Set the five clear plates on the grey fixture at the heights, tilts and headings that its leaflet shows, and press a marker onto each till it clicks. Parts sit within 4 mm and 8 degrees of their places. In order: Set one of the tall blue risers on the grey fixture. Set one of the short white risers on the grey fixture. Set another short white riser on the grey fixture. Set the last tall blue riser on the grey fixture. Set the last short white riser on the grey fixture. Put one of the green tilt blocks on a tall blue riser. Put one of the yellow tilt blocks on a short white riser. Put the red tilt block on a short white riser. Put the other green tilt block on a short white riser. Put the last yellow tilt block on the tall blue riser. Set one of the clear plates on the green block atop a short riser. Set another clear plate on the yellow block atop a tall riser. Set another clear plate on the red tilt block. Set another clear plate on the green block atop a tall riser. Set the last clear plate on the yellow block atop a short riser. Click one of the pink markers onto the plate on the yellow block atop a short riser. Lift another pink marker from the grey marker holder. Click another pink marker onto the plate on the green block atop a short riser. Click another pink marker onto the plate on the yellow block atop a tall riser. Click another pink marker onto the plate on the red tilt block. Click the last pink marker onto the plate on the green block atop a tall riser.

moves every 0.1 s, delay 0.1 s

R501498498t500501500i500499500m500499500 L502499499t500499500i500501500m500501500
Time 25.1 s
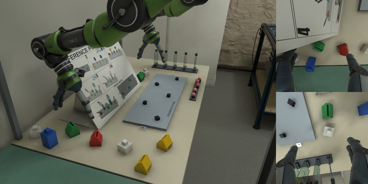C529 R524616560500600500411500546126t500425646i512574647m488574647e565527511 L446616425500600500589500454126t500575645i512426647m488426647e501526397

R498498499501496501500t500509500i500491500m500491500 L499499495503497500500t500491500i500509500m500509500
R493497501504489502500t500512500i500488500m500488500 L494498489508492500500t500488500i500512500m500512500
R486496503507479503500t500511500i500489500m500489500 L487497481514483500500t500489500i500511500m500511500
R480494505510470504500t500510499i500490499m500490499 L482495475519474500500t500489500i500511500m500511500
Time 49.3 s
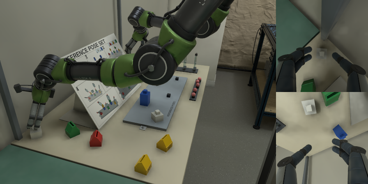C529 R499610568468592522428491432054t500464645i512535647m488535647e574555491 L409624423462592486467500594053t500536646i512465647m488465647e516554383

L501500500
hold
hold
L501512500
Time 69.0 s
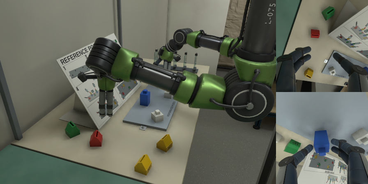C529 R530624520464591481542498409050t500466645i512533646m488533646e620567456 L478604414493598520499480598058t500538645i512463646m488463647e564568365

R493463521509491484500
R487470534514489478500
R480483545517488475500
R476496551519488475500
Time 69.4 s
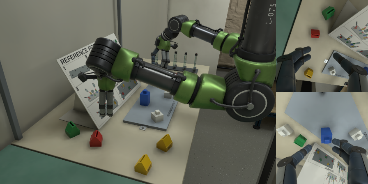C529 R528613526480597487550499413053t500464645i512535646m488535646e613568463 L478604414493598520499480598058t500538645i512463646m488463647e564568365

R473508552520489476500
R473516551520489478500
R476522546519489479500
R479526539517489481500
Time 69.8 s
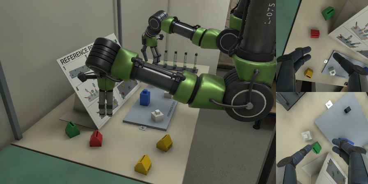C529 R519615547512599510562501422053t500464645i512535646m488535646e592565478 L478604415493598520499480598058t500538645i512463646m488463647e564568365

R484525528514490484500
R489521518511492489500
R495513509507495494500
hold
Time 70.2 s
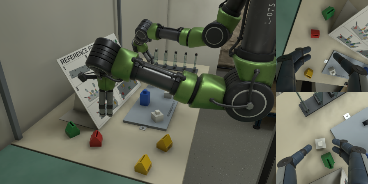C529 R515622556527593525569500428053t500464645i512535646m488535646e584562482 L478604414493598520499480598058t500538645i512463646m488463647e564568365

hold
hold
hold
hold
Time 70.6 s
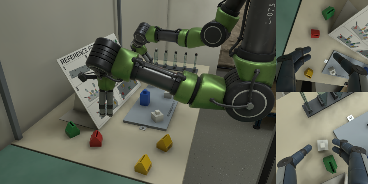C529 R514624557528591529571500430053t500464645i512535646m488535646e583562482 L478604414493598520499480598058t500538645i512463646m488463647e564568365

hold
R501500500
R501501500
hold
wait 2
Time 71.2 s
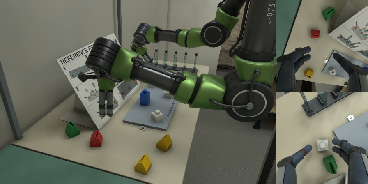C529 R514624558528591529571500430053t500464645i512535646m488535646e583562482 L478604414493598520499480598058t500538645i512463646m488463647e564568365

R501511500
R501523500t500503500i500497500m500497500
R501532499t500505500i500496500m500496500
R501531499t500502500i500497500m500497500
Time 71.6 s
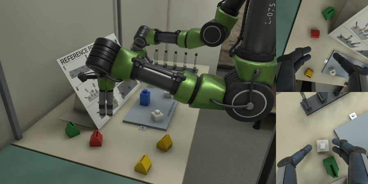C529 R514629558528591529571500429051t500465645i512534646m488534646e583561483 L478604414493598520499480598058t500538645i512463646m488463647e564568365

R501522499500500500500t500507499i500495499m500495499
Rt500500501i500499500m500499500
hold
R501500499t500502501i500497501m500497501
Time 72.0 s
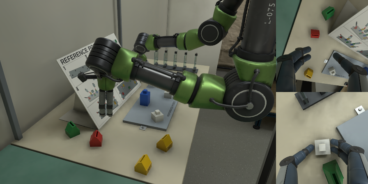C529 R514636558529591529571500429043t500470645i512530646m488530646e581560484 L478604414493598520499480598058t500538645i512463646m488463647e564568365

Rt500505500i500496500m500496500
Ri500495500m500495500
Rt500505500i500495500m500495500
Rt500504500i500495500m500495500
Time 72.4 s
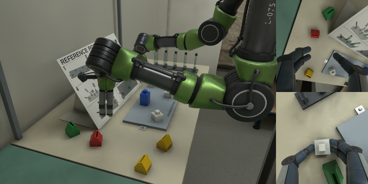C529 R514636557529591529571500429036t500473646i512527646m488527646e581560484 L478604414493598520499480598058t500538645i512463646m488463647e564568365

Ri500498500m500498500
Rt500511496i500492498m500492498
Rt500520492i500486495m500486495
Ri500485495
Rt500518494m500485495
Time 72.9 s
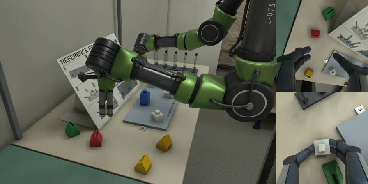C529 R514636557529591529571500429031t500477644i512525646m488525646e581560484 L478604414493598520499480598058t500538645i512463646m488463647e564568365

Rt500517495
Rt500517494i500484495
hold
hold
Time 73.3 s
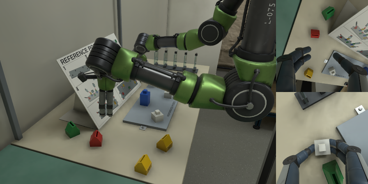C529 R514636557529591529571500429030t500477645i512524646m488524646e581560484 L478604414493598520499480598058t500538645i512463646m488463647e564568365

R503491499500502500500
R506483498500506500500
R515475494499515500500
R526472490499523500500t500516495i500485496m500485496
R538474485499530499500
